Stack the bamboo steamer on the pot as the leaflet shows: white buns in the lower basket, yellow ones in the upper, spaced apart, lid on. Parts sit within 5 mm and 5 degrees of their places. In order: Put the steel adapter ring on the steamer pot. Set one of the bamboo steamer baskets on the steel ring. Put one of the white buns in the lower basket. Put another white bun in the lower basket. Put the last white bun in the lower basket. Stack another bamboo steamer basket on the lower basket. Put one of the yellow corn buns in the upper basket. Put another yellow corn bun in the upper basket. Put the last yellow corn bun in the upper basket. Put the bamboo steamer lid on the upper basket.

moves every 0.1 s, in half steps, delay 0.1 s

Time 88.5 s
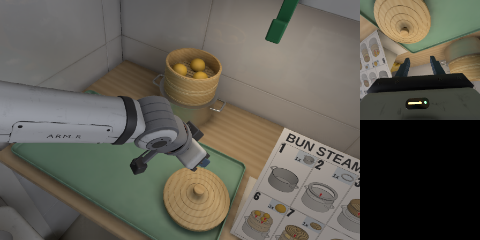C546 R527624332548580536440500580054e419543276

R497570447501506498500
R499552463499504497500
R499528480
R500510493
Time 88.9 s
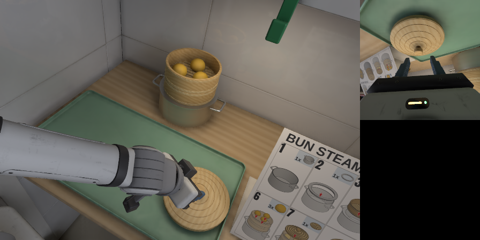C546 R527637321552578535444500583054e420543277

hold
hold
hold
R508510506
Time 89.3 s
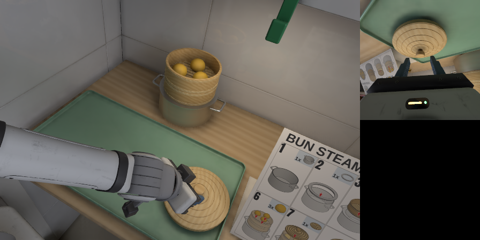C546 R527637321552578535444500583054e420543277

R517524514502500501500
R527538521
R530544520
R526540518
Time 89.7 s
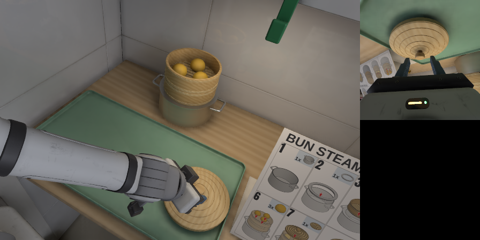C546 R531644325551578535443499583054e429543280

R520530514
R510514507
hold
hold
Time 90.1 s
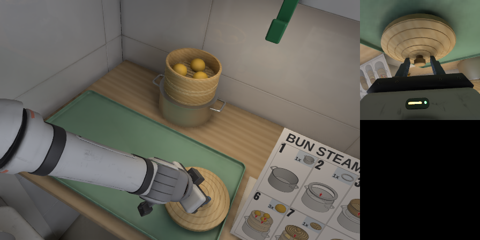C546 R534648327551578535444499583054e435544282

hold
R500500500
R500500500500500500466
hold
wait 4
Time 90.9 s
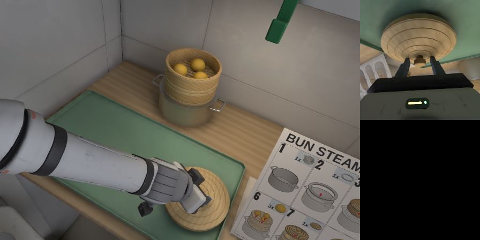C546 R534648327551578535444499583047e435544282

hold
hold
hold
hold
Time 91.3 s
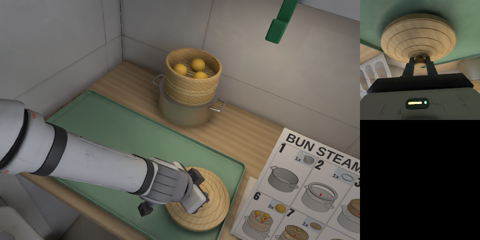C546 R534648327551578535444499583029e435544282

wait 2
R500484500
R499466502
R498454511
R495452525
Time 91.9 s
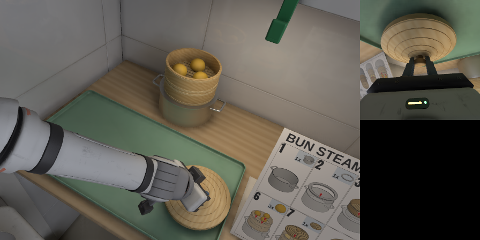C546 R534642327551578535444499583029e431544281

R496440548500498500500
R495430564500496500500
R495418574500492500500
R494414576500490500500
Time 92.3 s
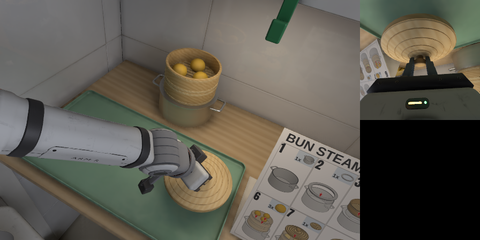C546 R533631337550578536442500582029e427543280

R495410574500488500500
R495408572502486501500
R493406570503486499500
R493408570501486498500
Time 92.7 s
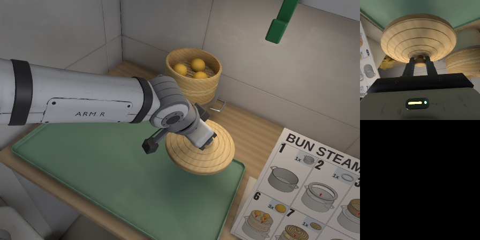C546 R532613352547579540435499576029e427543281

R490414578500486500500
R489426587500486500500
R488446599502488501500
R489468609503488499500
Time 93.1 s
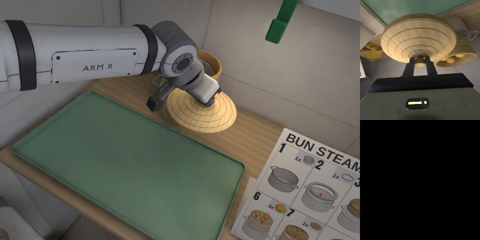C546 R529597368543579544428500570029e432544285

R494488615500488500500
R496498616501488498500
R499504615500490500500
R499506615503492499500
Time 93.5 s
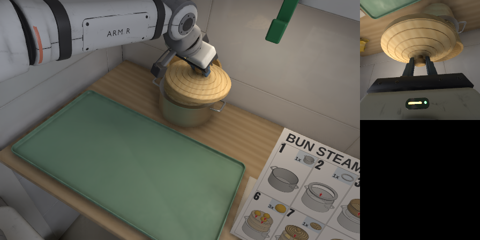C546 R528594391540579547423500564029e441547298

R500506609503494499500
R501504598503494499500
R503500574
R503500553500496500500
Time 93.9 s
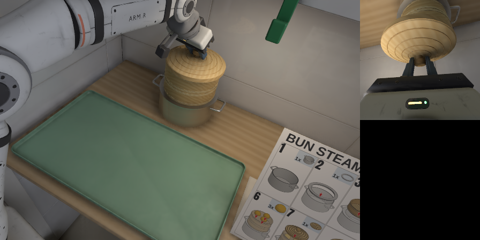C546 R528595412537579549421500561029e449552311

R501498527
hold
hold
hold
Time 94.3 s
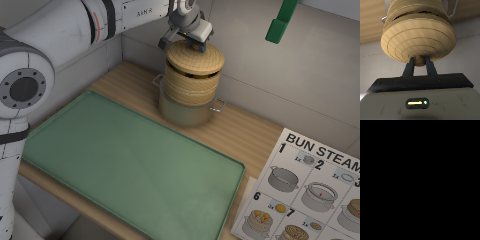C546 R528596417537579550420500560029e450554314

hold
R499512497
R499522497
R499528497502500501500
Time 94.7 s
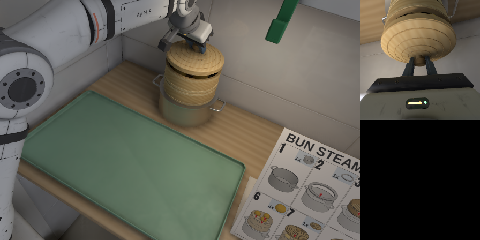C546 R528598417537579550420499560029e450554314

R500522500
R498514499
R500504500
hold
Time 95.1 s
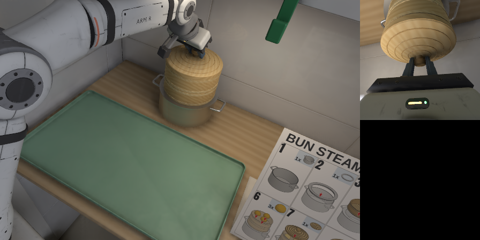C546 R528600417537578551420499560029e450553313

hold
R500504500500500500515
hold
hold
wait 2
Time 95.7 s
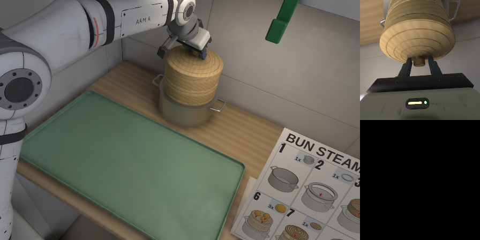C546 R528601417537578551420499560043e450553313

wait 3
R488496482
R473488462499500502540
R453484434499500502540
R441484416500500500540
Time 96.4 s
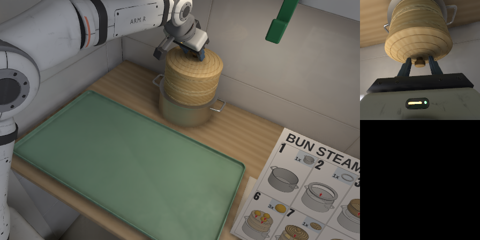C546 R522599408536578550420499560059e445550307

R433492403500500500535
R433496399
R438502399
R440504403
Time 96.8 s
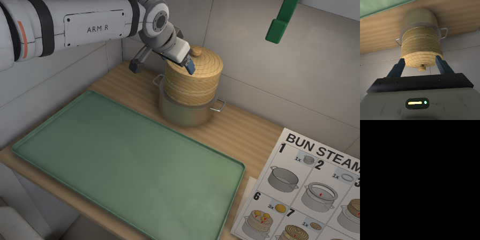C546 R510598390537578551420499560090e431544288

R452506418
R466506440
R484504470
hold
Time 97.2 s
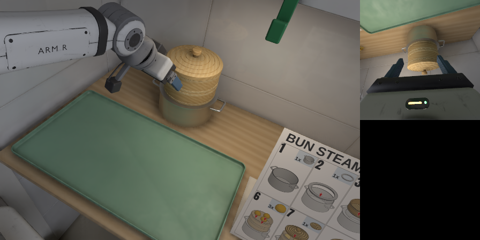C546 R503599377537578551420499560090e422543277

R500500500
hold
hold
R500500500
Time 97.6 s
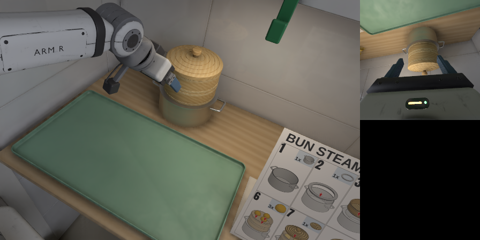C546 R503599377536578550420499560090e422543277

hold
hold
hold
hold
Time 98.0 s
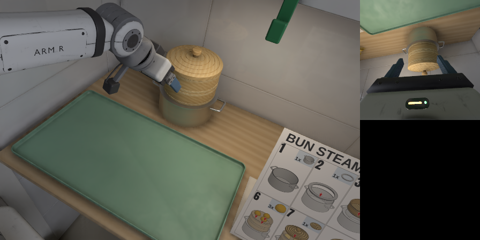C546 R503599377536578550420499560090e422543277

hold
hold
hold
hold
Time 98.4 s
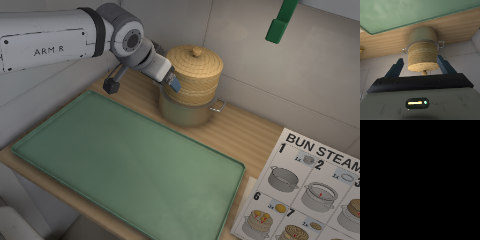C546 R503599377536578550420499560090e422543277

done
